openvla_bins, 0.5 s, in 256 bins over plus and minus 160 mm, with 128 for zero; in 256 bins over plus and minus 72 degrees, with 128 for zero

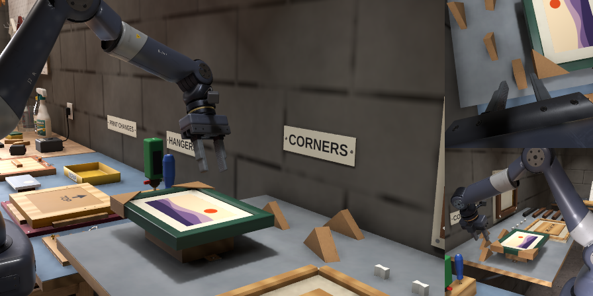R -21 43 1093, 21 95 -25, -77 0 -63, 45. Base. Camera 1323, 0 -98 -19

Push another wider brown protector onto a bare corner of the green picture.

133 146 129 124 135 125 104 128 128 128
